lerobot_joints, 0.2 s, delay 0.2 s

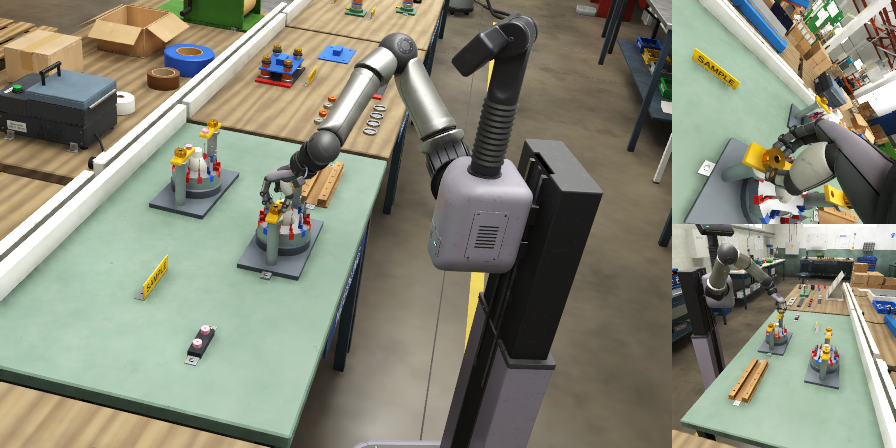R joints 153 34 29 128 -97 -63 114, 453 -162 169, 1 0 -100, 81 -59 0, 21, tips 10 22 104, 21 56 105, 4 55 105, -9 36 47. Torso joints 775. Base. Camera 536 1289 1000, -13 -85 -51, -99 9 11
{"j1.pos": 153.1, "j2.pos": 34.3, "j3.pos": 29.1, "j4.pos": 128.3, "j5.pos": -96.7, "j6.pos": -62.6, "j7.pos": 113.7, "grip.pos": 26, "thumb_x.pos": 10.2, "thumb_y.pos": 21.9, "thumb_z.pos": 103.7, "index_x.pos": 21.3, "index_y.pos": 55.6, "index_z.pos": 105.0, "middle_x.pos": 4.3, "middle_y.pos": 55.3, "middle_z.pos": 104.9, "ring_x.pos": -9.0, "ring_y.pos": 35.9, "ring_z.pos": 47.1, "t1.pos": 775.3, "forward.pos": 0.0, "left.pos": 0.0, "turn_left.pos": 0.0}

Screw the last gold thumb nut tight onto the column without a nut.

{"j1.pos": 152.0, "j2.pos": 31.5, "j3.pos": 30.0, "j4.pos": 126.4, "j5.pos": -92.5, "j6.pos": -65.9, "j7.pos": 118.4, "grip.pos": 7, "thumb_x.pos": 22.2, "thumb_y.pos": 50.9, "thumb_z.pos": 91.7, "index_x.pos": 17.3, "index_y.pos": 38.6, "index_z.pos": 99.0, "middle_x.pos": 4.3, "middle_y.pos": 43.0, "middle_z.pos": 99.6, "ring_x.pos": -9.0, "ring_y.pos": 36.0, "ring_z.pos": 47.0, "t1.pos": 775.4, "forward.pos": -0.1, "left.pos": -0.2, "turn_left.pos": 0.0}
